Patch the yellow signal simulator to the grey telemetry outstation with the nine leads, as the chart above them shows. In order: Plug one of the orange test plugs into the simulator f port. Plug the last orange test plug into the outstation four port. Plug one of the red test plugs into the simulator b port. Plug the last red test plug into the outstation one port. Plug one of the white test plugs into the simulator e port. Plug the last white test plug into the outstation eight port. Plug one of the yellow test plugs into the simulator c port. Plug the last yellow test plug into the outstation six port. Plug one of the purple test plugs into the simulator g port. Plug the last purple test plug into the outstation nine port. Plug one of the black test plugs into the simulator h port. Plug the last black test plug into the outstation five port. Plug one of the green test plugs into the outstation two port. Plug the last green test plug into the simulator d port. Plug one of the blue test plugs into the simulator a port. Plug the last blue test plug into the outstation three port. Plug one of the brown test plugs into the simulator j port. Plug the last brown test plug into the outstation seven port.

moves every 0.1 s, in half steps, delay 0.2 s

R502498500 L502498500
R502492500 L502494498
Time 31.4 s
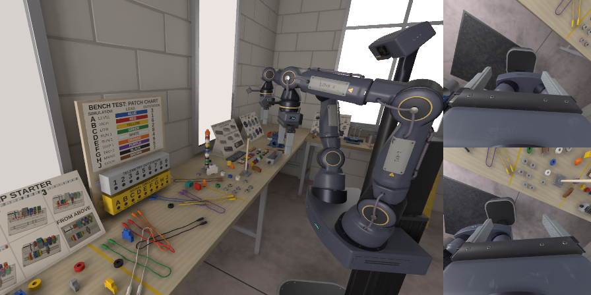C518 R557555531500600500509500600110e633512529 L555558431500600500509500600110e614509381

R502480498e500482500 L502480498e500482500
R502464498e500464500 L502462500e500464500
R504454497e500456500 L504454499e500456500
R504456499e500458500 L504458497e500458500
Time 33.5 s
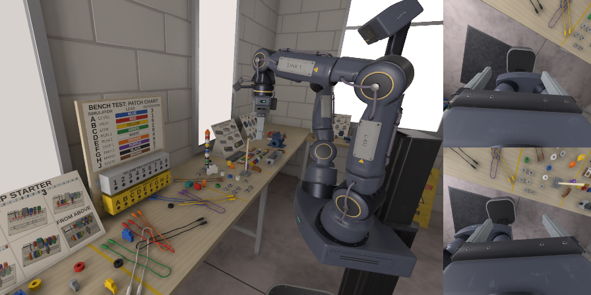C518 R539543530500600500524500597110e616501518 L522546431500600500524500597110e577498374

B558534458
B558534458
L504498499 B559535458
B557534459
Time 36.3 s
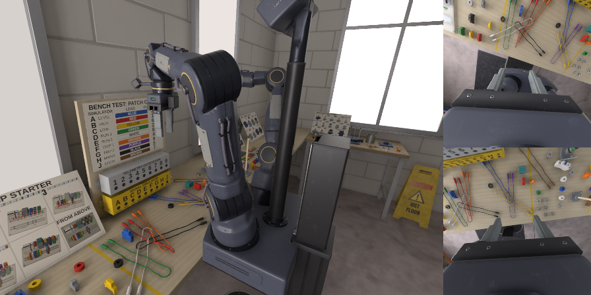C518 R478565524494600504558500581055e559503506 L453546419500600501525499597037e493502353

R430566459505506507500 L500500441498484500500
R433566462505506507500 L501500458500488500500
R430568461505508507500 L502498469500490500500
R432564460505508507500 L502498486
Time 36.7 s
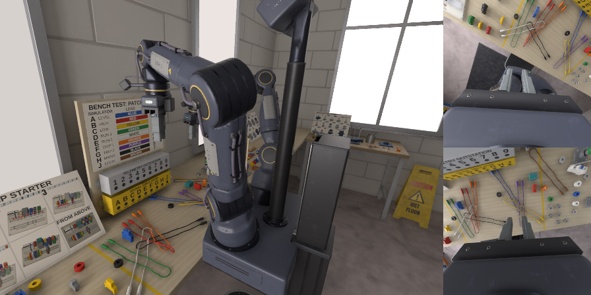C518 R462580515490599509562500578020e545506510 L453546406500600500511500599020e498506344

R430566459505506507500
R430566461505506507500
R428566459505506507500
R430564461505506507500
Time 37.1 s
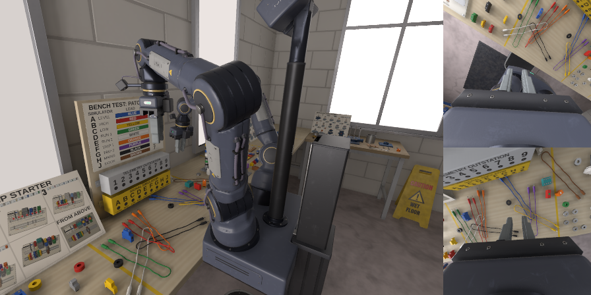C518 R446595506486598513566500575020e527511509 L453546404500600500509500600020e499507344

R430566461505506507500e417542483
R433564462505506507500
R432564460505506505500
R432564460505506505500
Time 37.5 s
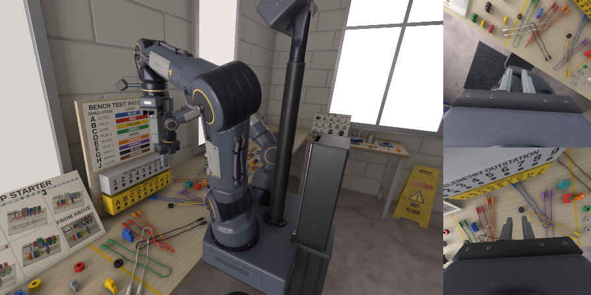C518 R430610497482597518570500571020e509520505 L453546404500600500509500600020e499507343

R433566462507506507500
R433568464507506507500
R437570464505506505500
R448576471505506505500
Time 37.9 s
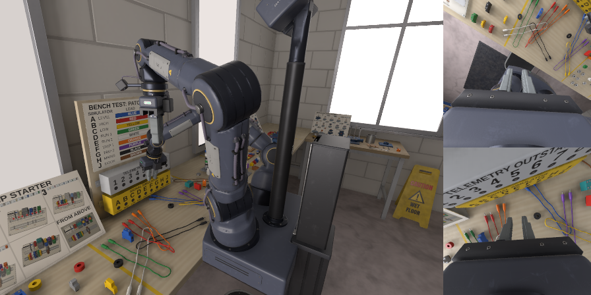C518 R413628487479595523574499568020e493532495 L453546404500600500509500600020e499507343

R461584479
R476578489501502504500
R490568497e477550493
R498550500500500502500e486536500
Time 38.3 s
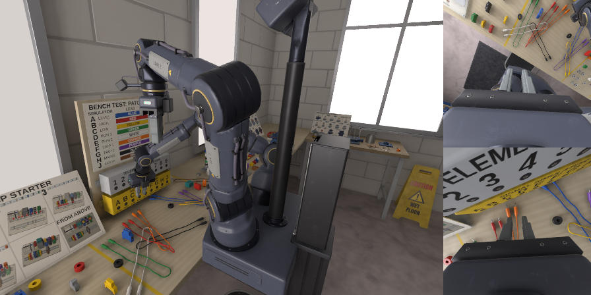C518 R405645483478594526576500565020e482546487 L453546404500600500509500600020e499507343

R502534502e490524497
R502514502e496510497 L504498499
Re498506500
R502498500
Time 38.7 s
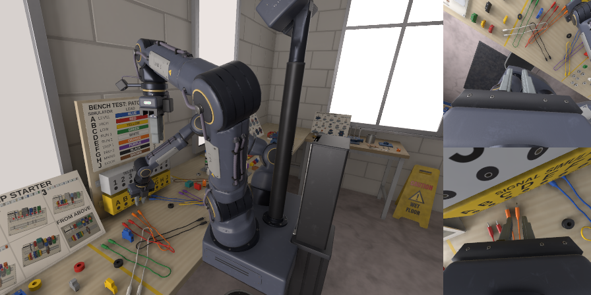C518 R405652483478594526576500565020e480552486 L453546404500600500509500600020e499507343

hold
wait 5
R504496501 L506498501
hold
hold
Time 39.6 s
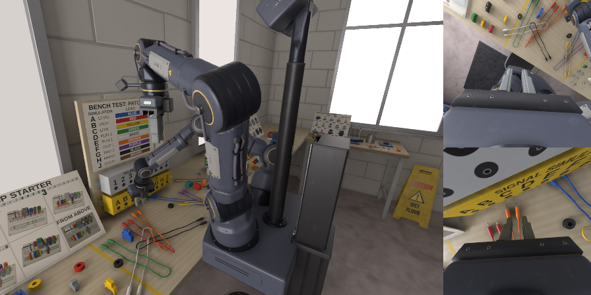C518 R405652483477594526576500566020e480552487 L453546404500600500509500600020e499507343

hold
R493514495504492503500
R484530488507486505500
R480534486507486505500
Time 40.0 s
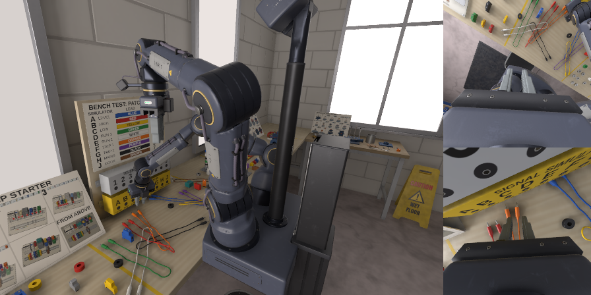C518 R404654482475593527573500569020e480553486 L453546404500600500509500600020e499507343

R480534488505486507500
R485532492505488505500 L504498501
R488528500503494504500
R488528504500496502500
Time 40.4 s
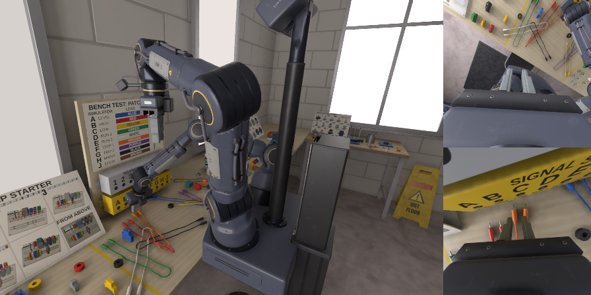C518 R399662480469591528566499575020e477559482 L453546404500600500509500600020e499507343

R493524507
R495518505
R497514504500500502500
hold
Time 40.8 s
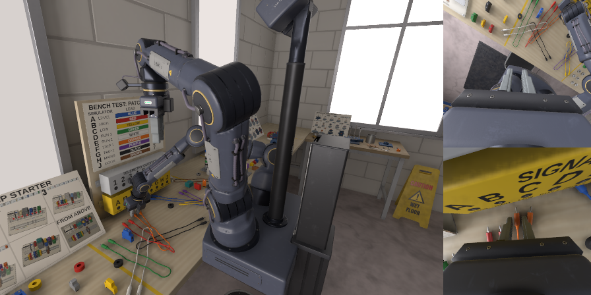C518 R397666481469591527565500576020e476565482 L453546404500600500509500600020e499507343

hold
hold
R508484497
R515466494
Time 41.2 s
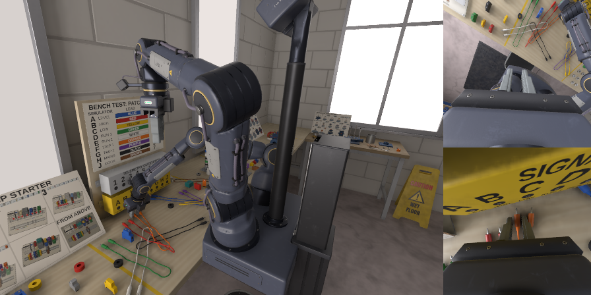C518 R397667481468591527565500576019e476566481 L453546404500600500509500600020e499507343

R524448497498506498500
R529444504495512495500
R528454511493516493500e511468523
R522468513493514493500e509482525
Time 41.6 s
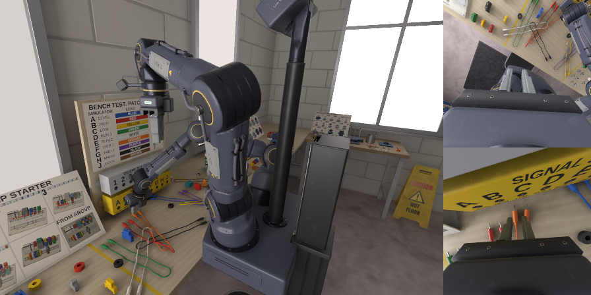C518 R401657481471592527569500573020e478556483 L453546404500600500509500600020e499507343

R518476514495512495500e507488519
R513484510497508496500
R509490505498504498500
hold
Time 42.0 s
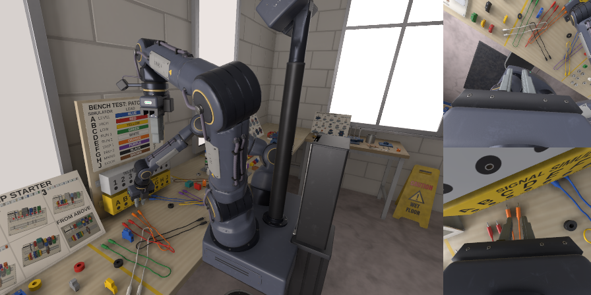C518 R405652483477594526575500566020e480552487 L453546404500600500509500600020e499507343

hold
hold
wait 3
R500516502504500503500
R497532504507500505500
